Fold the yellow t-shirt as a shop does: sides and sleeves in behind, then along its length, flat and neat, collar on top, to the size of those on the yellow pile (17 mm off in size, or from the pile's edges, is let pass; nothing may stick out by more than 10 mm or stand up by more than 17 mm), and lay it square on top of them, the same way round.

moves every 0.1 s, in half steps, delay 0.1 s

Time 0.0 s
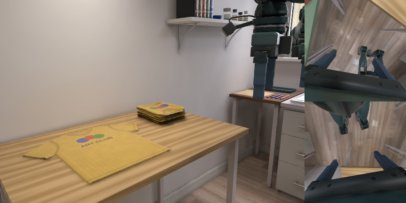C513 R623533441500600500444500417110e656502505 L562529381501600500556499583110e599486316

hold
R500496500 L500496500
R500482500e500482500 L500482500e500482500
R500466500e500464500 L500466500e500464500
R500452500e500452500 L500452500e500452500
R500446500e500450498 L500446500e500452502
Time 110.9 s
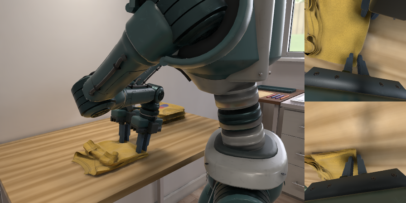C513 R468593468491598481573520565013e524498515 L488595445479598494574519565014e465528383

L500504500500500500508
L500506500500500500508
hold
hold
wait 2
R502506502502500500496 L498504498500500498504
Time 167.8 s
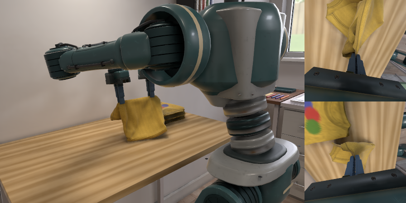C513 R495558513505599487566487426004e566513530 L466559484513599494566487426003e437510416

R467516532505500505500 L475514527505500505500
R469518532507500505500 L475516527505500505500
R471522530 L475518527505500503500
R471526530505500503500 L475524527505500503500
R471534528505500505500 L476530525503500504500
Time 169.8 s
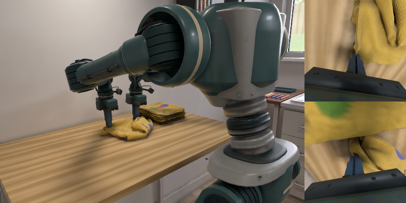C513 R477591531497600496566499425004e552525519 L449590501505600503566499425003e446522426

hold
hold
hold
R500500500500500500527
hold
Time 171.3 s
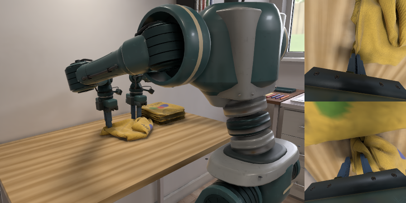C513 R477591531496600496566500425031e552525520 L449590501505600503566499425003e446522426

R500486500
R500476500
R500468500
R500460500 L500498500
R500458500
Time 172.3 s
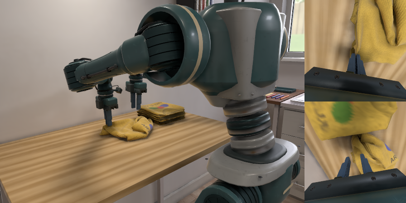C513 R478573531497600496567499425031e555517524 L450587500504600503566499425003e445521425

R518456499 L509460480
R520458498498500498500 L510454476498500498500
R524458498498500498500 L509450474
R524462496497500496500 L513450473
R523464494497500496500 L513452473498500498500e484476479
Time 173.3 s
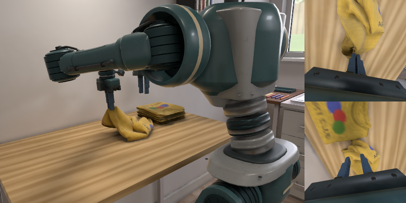C513 R489555528500600492566494425031e564509529 L456564487507600499566495425003e436511414

R521474484 L522466463495502497500
R523476481498500498500 L523466459495500497500
R525480479498500498500 L527468456495500495500
R525482479498500498500 L528468456
R524482477497500496500 L528468454495500497500
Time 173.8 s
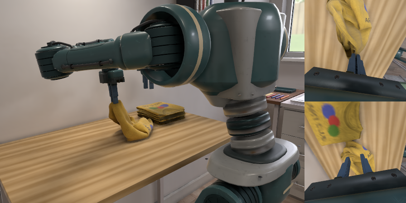C513 R495549523502600491566492426031e568508531 L463555476510599496566491425003e433509407

R524484477 L527470456495500497500
R520488478498500498500e513484506 L523474461495500497500
R516492485e513478506 L519482470497500496500
R510494490e509484502 L512490479e496492491
L506496491e497490492
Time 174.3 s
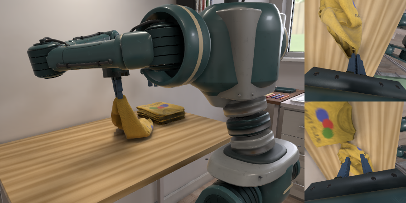C513 R500545518503599489566490426031e572504532 L468550467512599494566487426003e432507403

Le500496500
L500500500
hold
hold
hold
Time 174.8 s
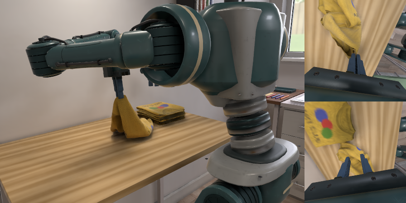C513 R500546518503599489566490426031e572504532 L469549467512599494566487426003e432506403

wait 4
R496504503 L501502492
R491510506 L501504482498500498500
R483518509 L503510471
R478524512502500502500 L503516463498500498500
R476528513503500504500 L506524454497500496500
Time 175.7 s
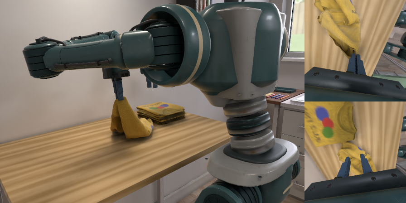C513 R497549520503599490566490426031e570506532 L469551461513599493566486426003e431508398

R474530513503500504500 L505528450
R474534515 L505530450497500496500
R474536515503500504500 L505534450496500499500
R476534515 L507538452496500499500
R476534511503500504500 L507540452498500498500
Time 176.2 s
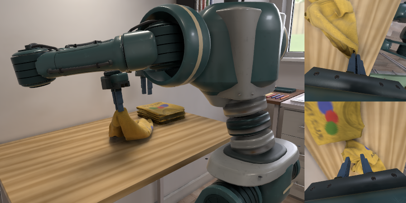C513 R490557524500600491566493425031e565509530 L471560449515598490565483426003e430512387

R476536511505500503500 L507544452
R476538511 L508548454
R478538512503500504500 L508554456
R477538510503500504500 L508558458
R479536510503500504500 L509558460
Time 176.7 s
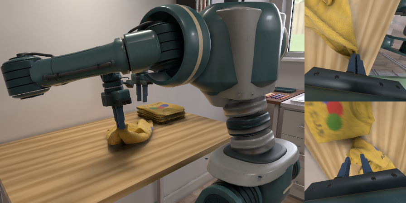C513 R484567527498600494566497425031e561513527 L473573437516598490565482426003e431516375

R483532507503500504500 L508554464
R487526505502500502500 L505544473e504506477
R491518504502500502500 L505532483
R494510503 L501516492
hold
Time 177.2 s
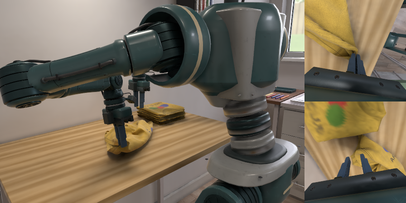C513 R481573528496600496566499425031e558516526 L474583430516598490565482426003e432519370

hold
hold
hold
R497500496500500500507 L500500500500500500524
R494504491
R491508483 L500498500
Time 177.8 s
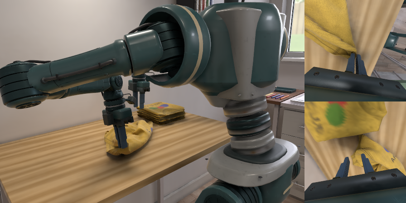C513 R481574527496600496566499425038e558516525 L474583430516598490565482426015e432519370

R488510480
R486512480 L500496500
R489514484502500500500 L500494500
R492514487 L498488500500492500500
R492514489 L496482503502484502500
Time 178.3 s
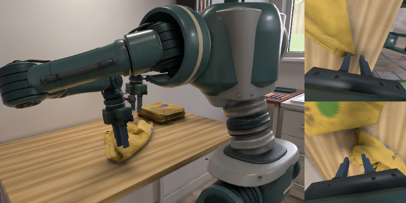C513 R478577523496600497567500425038e555517523 L474581430516598490567482428027e432518369

R494514491 L492470503502480502500
R494514491 L491460504502478502500
R495514493 L487454505502476502500
R495516493 L483452507502476502500
R497516496 L481456510502478502500
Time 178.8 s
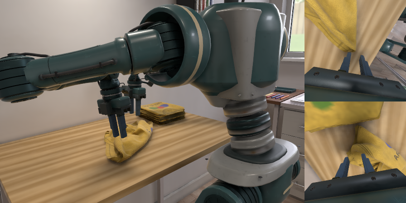C513 R476581521497600497567500425038e553519522 L471571432516599496580485442027e431514366

R498514498 L482460512500478502500
R500512498 L482470512500474502500
R500512498 L480478514501470504500
R500514500 L480486514499468504500
R500512500 L479486516499468504500
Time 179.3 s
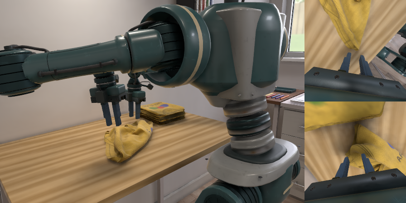C513 R476584520497600497566500425038e553521521 L466564435513599499592487463027e431511366

R500512500 L477486519499468504500
R500512500 L475486519499468506500
R500512500 L475488521499468506500
R500512500 L473490521499466504500
R500512500 L472490524499466504500e497492517
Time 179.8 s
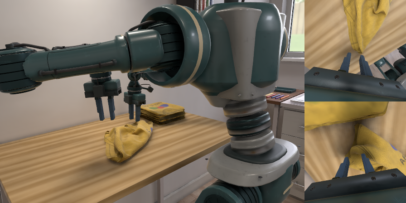C513 R476587520496600497566500425038e552522521 L460561440509600501599491492027e430510369

R500512500 L468490526499468504500e495488519
R500512500 L469490528499468506500e496492523
R500512500 L467492529499468506500
R500508500 L465492531499468504500
R500510500 L465496531499468504500
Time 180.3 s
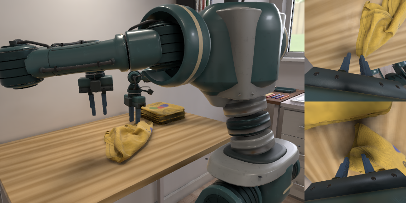C513 R476590520497600497566500425038e552524520 L451558447504600501598496522027e429509374

R500510500 L465496533499468504500
R500510500 L467498531499470504500
R500508500 L472498524499478504500
L481500516499486504500
R500502500 L489500508500492502500
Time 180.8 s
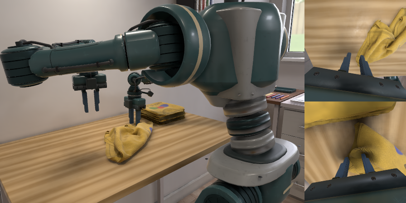C513 R476592520497600497566500425038e552525519 L443558454500600500590500543027e429509381

hold
hold
hold
R500502500500500500497
hold
R500502500
